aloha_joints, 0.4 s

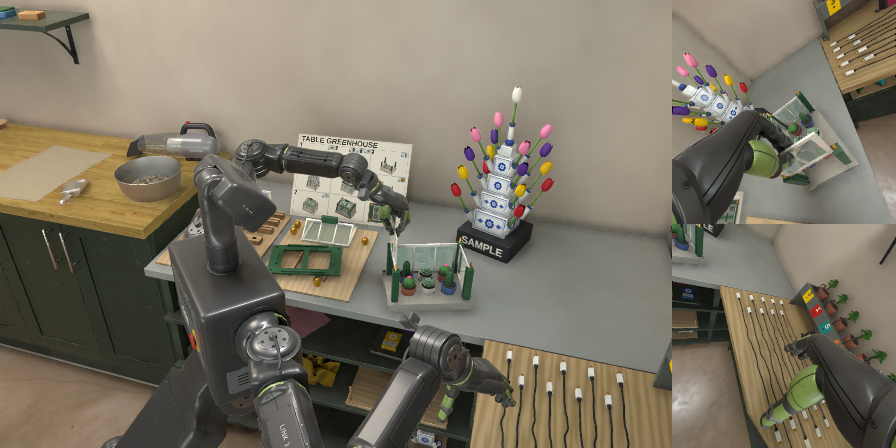R joints 91 105 -63 126 -88 79 -156, 333 -419 254, 0 0 -100, 100 0 0, 96, tips 15 -12 123, 21 106 124, 4 106 125, -13 107 122, -28 104 102. L joints 111 51 -101 102 85 -56 31, 544 174 228, 5 -3 -100, -91 42 -6, 0, tips 15 -39 124, 24 -53 126, 7 -53 125, -10 -43 56, -22 -42 51. Torso joints 367. Base. Camera -181 -924 1065, 38 76 -53, 89 -45 -1
[1.944, 0.882, -1.771, 1.781, 1.481, -0.979, 0.544, 0.00, 0.015, -0.039, 0.124, 0.024, -0.053, 0.126, 0.007, -0.053, 0.125, -0.010, -0.043, 0.056, -0.022, -0.042, 0.051, 1.593, 1.824, -1.099, 2.208, -1.533, 1.375, -2.726, 1.00, 0.015, -0.012, 0.123, 0.021, 0.106, 0.124, 0.004, 0.106, 0.125, -0.013, 0.107, 0.122, -0.028, 0.104, 0.102, 0.367, 0.000, 0.000, 0.000]

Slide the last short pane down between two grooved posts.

[1.909, 0.887, -1.814, 1.800, 1.423, -0.918, 0.577, 0.00, 0.017, -0.051, 0.120, 0.022, -0.045, 0.123, 0.006, -0.046, 0.121, -0.010, -0.042, 0.056, -0.021, -0.041, 0.051, 1.592, 1.826, -1.103, 2.210, -1.534, 1.371, -2.726, 1.00, 0.015, -0.012, 0.123, 0.021, 0.106, 0.124, 0.004, 0.106, 0.125, -0.013, 0.107, 0.122, -0.028, 0.104, 0.102, 0.368, 0.000, 0.000, 0.000]
